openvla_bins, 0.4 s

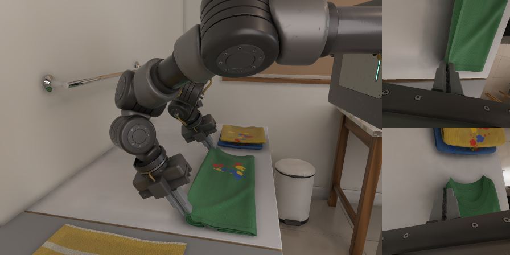R 71 66 991, 48 66 58, 88 -37 -30, 4. L -14 177 617, 47 79 39, 88 -37 -31, 4. Camera 384, 1 -96 -29

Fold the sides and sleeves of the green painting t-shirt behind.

122 134 131 128 128 128 7 122 135 132 128 128 128 7
